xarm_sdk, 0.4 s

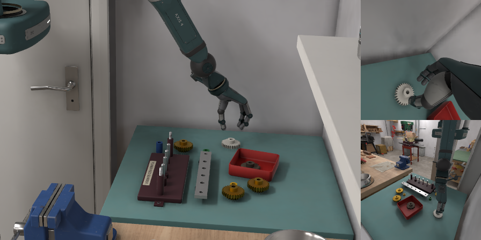R 668 291 71, 0 0 -100, 91 41 0, 40, tips 15 19 125, 21 74 125, 4 74 125. Camera 639 -1455 775, -7 93 -37, 100 9 3
arm.set_servo_cartesian([668.0, 291.2, 71.3, -179.8, 0.1, 114.4])
arm.set_gripper_position(355)
arm.move_thumb(14.8, 19.1, 124.6)
arm.move_index(20.8, 74.1, 125.2)
arm.move_middle(3.9, 74.3, 125.2)

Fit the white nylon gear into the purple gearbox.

arm.set_servo_cartesian([667.0, 295.0, 51.4, -180.1, 0.0, 114.4])
arm.move_thumb(14.8, 19.2, 124.6)
arm.move_index(20.7, 74.0, 125.2)
arm.move_middle(3.8, 74.7, 125.1)
